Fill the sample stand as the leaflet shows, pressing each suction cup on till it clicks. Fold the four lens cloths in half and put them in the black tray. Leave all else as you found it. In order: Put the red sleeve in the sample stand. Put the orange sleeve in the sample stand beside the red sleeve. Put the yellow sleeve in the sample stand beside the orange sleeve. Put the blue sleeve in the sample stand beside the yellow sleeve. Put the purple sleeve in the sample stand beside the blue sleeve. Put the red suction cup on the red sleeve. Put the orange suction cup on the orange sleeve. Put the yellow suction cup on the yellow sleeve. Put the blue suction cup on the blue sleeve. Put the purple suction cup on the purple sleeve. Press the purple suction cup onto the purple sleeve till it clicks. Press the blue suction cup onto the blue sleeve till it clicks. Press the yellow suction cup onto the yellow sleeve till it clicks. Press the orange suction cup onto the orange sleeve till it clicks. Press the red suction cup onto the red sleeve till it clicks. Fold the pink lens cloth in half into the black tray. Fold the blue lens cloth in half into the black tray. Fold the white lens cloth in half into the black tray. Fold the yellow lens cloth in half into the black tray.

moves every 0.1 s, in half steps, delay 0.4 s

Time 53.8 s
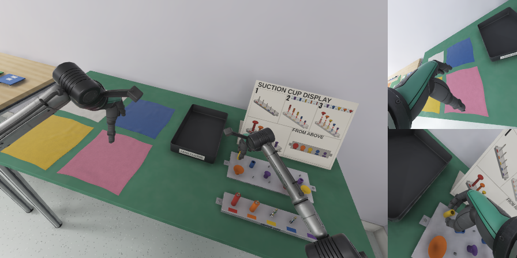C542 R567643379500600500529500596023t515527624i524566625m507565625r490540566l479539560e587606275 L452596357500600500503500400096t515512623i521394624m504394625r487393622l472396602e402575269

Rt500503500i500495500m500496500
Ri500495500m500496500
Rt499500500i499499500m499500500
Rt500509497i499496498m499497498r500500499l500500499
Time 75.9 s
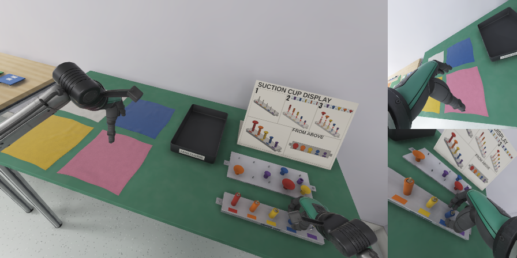C542 R597642312501600505529495596032t514523624i524569625m506570625r490541562l478540556e623608209 L452596357500600500503500400096t515512623i521394624m504394625r487393622l472396602e402576269

R500498500r500499501l501500501
R500490500
R500480500l500499501
R499464498
R500454500498498501500
R505454509498492501500
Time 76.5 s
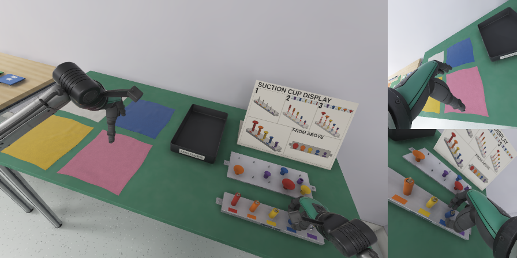C542 R597642312501600505529495596031t515523624i524570625m506570625r490541565l478540559e623608209 L452596357500600500503500400096t515512623i521394624m504394625r487393622l472396602e402576269

R510466516498484501500l501500500e511478513
R517478524499474498500
R521486529499468498500
R522490533498466501500
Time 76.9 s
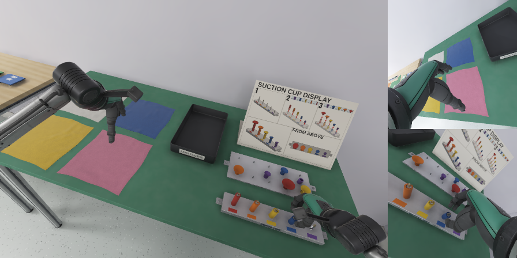C542 R596635312501600505529495596031t515523624i524570625m506570625r490540566l478539560e624606210 L452596357500600500503500400096t515512623i521394624m504394625r487393622l472396602e402576269

R522490533498466501500
R523496534500466500500
R523500536500466500500
R524504538500466500500
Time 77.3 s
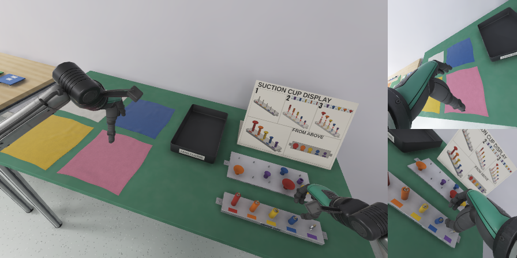C542 R600630317501600504513496599031t515523624i524570625m506570625r490540566l479539560e626602213 L452596356500600500503500400096t515512623i521394624m504394625r487393622l472396602e402575269

R525506540500466500500
R527508539500468500500
R531506540500468500500e499484545
R531506540500468500500
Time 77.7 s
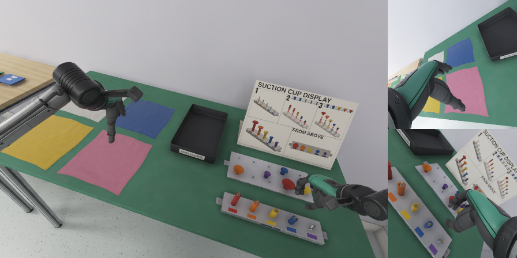C542 R604629324500600502488498599031t515523624i524570625m506570625r490540566l479539560e628596218 L452596357500600500503500400096t515512623i521394624m504394625r487393622l472396602e402575269

R527506541500468500500
R525508542499466498500
R525506542499466498500
R527506541499466498500
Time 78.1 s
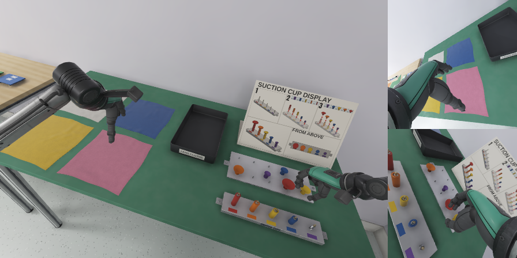C542 R610630332499600502465498594031t515523624i524570625m506570625r490540566l479539560e630588226 L452596357500600500503500400096t515512623i521394624m504394625r487393622l472396602e402575269

R527506539499466498500
R527510539499468498500
R523512536499472498500
R519520529
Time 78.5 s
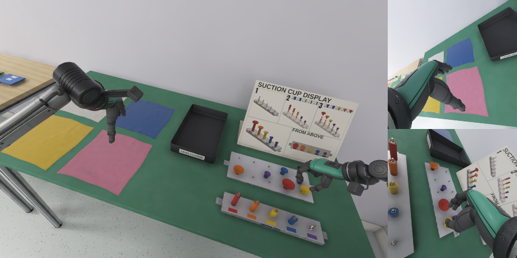C542 R616632340499600500444499583031t515523624i524570625m506570625r490540566l479539560e624597240 L452596357500600500503500400096t515512623i521394624m504394625r487393622l472396602e402575269

R514524523
R512522515501500497500
R507512508
hold
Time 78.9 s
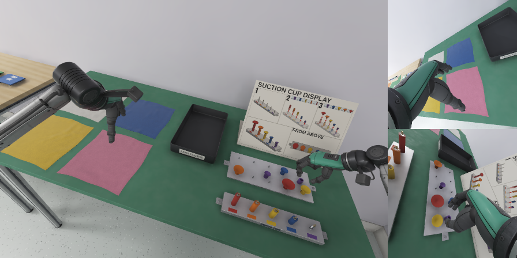C542 R621634348499600499426500568031t515523624i524570625m506570625r490540566l479539560e615596257 L452596357500600500503500400096t515512623i521394624m504394625r487393622l472396602e402575269

R503502501500500500500
hold
hold
hold
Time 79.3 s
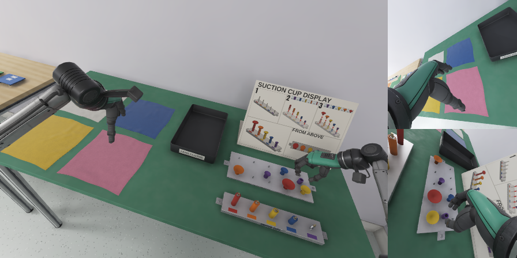C542 R623638352500600500425500566031t515523624i524570625m506570625r490540566l479539560e611594263 L452596357500600500503500400096t515512623i521394624m504394625r487393622l472396602e402575269

hold
hold
hold
hold
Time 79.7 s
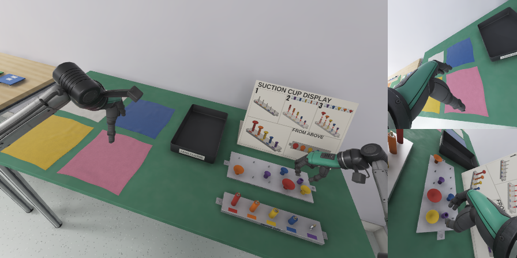C542 R624638352500600500425500566031t515523624i524570625m506570625r490540566l479539560e611594264 L452596357500600500503500400096t515512623i521394624m504394625r487393622l472396602e402575269

R499514498
R499528498502500499500
R499536498
R500534500
R500522500
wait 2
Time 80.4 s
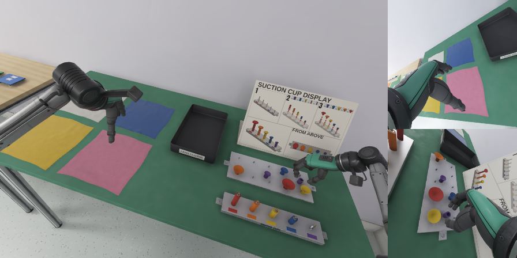C542 R624642352500600500425500566031t515523624i524570625m506570625r490540566l479539560e611595263 L452596357500600500503500400096t515512623i521394624m504394625r487393622l472396602e402575269

hold
Rt500504500i500496500m500495500
hold
Ri500496500m500495500
Rt500503500i500496500m500495500
Ri500496500m500495500
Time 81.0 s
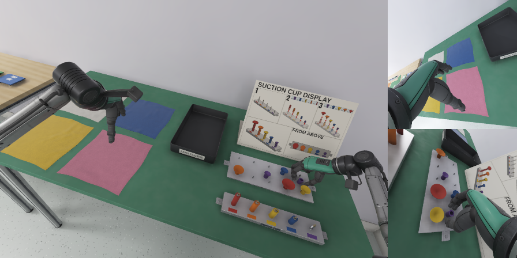C542 R623646352500600500425500566031t515523624i524570625m506570625r490540566l479539560e610596263 L452596357500600500503500400096t515512623i521394624m504394625r487393622l472396602e402575269

Rt500503500i500496500m500495500
Rt500503500i500496500m500495500
Rt500503500i500496500m500495500
Rt500504500i500496500m500495500
